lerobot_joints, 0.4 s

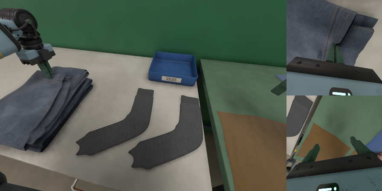R joints 141 55 -87 92 -83 101 -7, 554 -347 1015, 13 1 -99, 70 -71 9, 100. L joints 128 55 -86 61 -92 104 93, 579 508 917, -9 1 -100, 99 -4 -9, 3. Torso joints 321. Base. Head 10 45. Camera 221 14 1224, 70 12 -71, 17 -98 0
{"right_j1.pos": 141.4, "right_j2.pos": 55.2, "right_j3.pos": -87.5, "right_j4.pos": 92.1, "right_j5.pos": -82.9, "right_j6.pos": 101.2, "right_j7.pos": -7.4, "right_grip.pos": 91, "left_j1.pos": 128.3, "left_j2.pos": 54.8, "left_j3.pos": -86.1, "left_j4.pos": 60.7, "left_j5.pos": -91.6, "left_j6.pos": 104.2, "left_j7.pos": 93.4, "left_grip.pos": 3, "t1.pos": 321.2, "forward.pos": 0.0, "left.pos": 0.0, "turn_left.pos": 0.0, "pan.pos": 10.0, "tilt.pos": 45.1}

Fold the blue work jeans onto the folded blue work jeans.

{"right_j1.pos": 141.4, "right_j2.pos": 55.1, "right_j3.pos": -87.5, "right_j4.pos": 92.1, "right_j5.pos": -82.9, "right_j6.pos": 101.2, "right_j7.pos": -7.4, "right_grip.pos": 91, "left_j1.pos": 130.4, "left_j2.pos": 53.0, "left_j3.pos": -85.7, "left_j4.pos": 57.8, "left_j5.pos": -92.0, "left_j6.pos": 106.6, "left_j7.pos": 92.3, "left_grip.pos": 4, "t1.pos": 321.2, "forward.pos": 0.0, "left.pos": 0.0, "turn_left.pos": 0.0, "pan.pos": 9.9, "tilt.pos": 45.1}
